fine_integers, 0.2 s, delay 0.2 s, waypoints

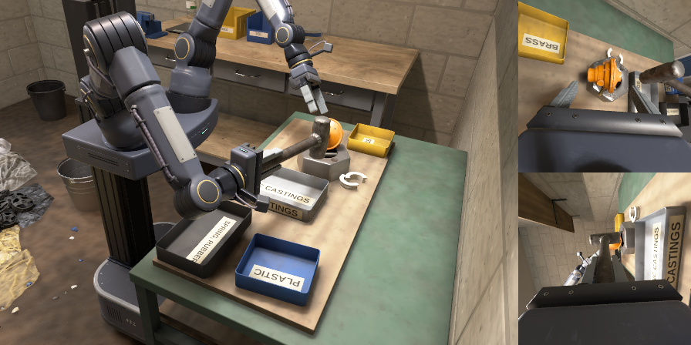R 546 -236 1053, 27 96 -7, 0 -8 -100, 25. L 537 92 1044, 58 -34 -74, -4 -92 39, 98. Base. Camera 812 -927 1501, -34 77 -55, 90 43 4
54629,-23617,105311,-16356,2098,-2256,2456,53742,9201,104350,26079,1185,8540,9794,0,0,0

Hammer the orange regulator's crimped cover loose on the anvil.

54643,-23639,105701,-15728,2044,-2311,0,57883,6509,99350,26329,789,8676,9794,5,-80,-8
